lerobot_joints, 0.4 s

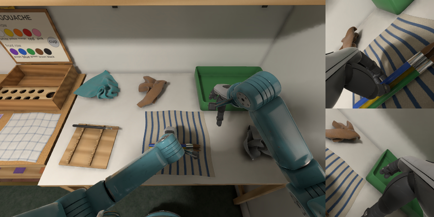R joints 27 23 -25 122 15 -98 33, 467 -189 211, 0 0 -100, 100 0 0, 96, tips 15 -12 123, 21 106 124, 4 106 125. L joints 21 -2 -55 86 -19 -76 58, 417 -34 27, 0 0 -100, -100 0 0, 7, tips 15 -34 125, 21 -55 126, 4 -56 125. Torso joints 381. Base. Head 0 52. Camera 120 0 651, 62 0 -78, 0 -100 0
{"right_j1.pos": 27.1, "right_j2.pos": 23.5, "right_j3.pos": -24.7, "right_j4.pos": 122.1, "right_j5.pos": 14.5, "right_j6.pos": -98.4, "right_j7.pos": 32.8, "right_grip.pos": 100, "right_thumb_x.pos": 15.0, "right_thumb_y.pos": -12.0, "right_thumb_z.pos": 123.1, "right_index_x.pos": 21.2, "right_index_y.pos": 105.6, "right_index_z.pos": 124.3, "right_middle_x.pos": 4.0, "right_middle_y.pos": 106.3, "right_middle_z.pos": 125.3, "left_j1.pos": 20.8, "left_j2.pos": -1.9, "left_j3.pos": -54.8, "left_j4.pos": 85.7, "left_j5.pos": -18.5, "left_j6.pos": -75.9, "left_j7.pos": 57.6, "left_grip.pos": 7, "left_thumb_x.pos": 14.7, "left_thumb_y.pos": -33.6, "left_thumb_z.pos": 124.7, "left_index_x.pos": 21.1, "left_index_y.pos": -55.3, "left_index_z.pos": 126.1, "left_middle_x.pos": 4.2, "left_middle_y.pos": -56.1, "left_middle_z.pos": 125.2, "t1.pos": 381.0, "forward.pos": 0.0, "left.pos": 0.0, "turn_left.pos": 0.0, "pan.pos": 0.0, "tilt.pos": 51.6}

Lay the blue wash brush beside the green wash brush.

{"right_j1.pos": 27.1, "right_j2.pos": 23.5, "right_j3.pos": -24.7, "right_j4.pos": 122.1, "right_j5.pos": 14.5, "right_j6.pos": -98.5, "right_j7.pos": 32.8, "right_grip.pos": 100, "right_thumb_x.pos": 15.0, "right_thumb_y.pos": -12.0, "right_thumb_z.pos": 123.1, "right_index_x.pos": 21.2, "right_index_y.pos": 105.6, "right_index_z.pos": 124.3, "right_middle_x.pos": 4.0, "right_middle_y.pos": 106.3, "right_middle_z.pos": 125.3, "left_j1.pos": 20.8, "left_j2.pos": -1.9, "left_j3.pos": -54.8, "left_j4.pos": 85.7, "left_j5.pos": -18.5, "left_j6.pos": -75.9, "left_j7.pos": 57.6, "left_grip.pos": 13, "left_thumb_x.pos": 14.9, "left_thumb_y.pos": -30.2, "left_thumb_z.pos": 125.0, "left_index_x.pos": 21.4, "left_index_y.pos": -57.8, "left_index_z.pos": 126.3, "left_middle_x.pos": 4.1, "left_middle_y.pos": -59.7, "left_middle_z.pos": 125.6, "t1.pos": 381.0, "forward.pos": 0.0, "left.pos": -0.1, "turn_left.pos": 0.0, "pan.pos": 0.0, "tilt.pos": 51.6}
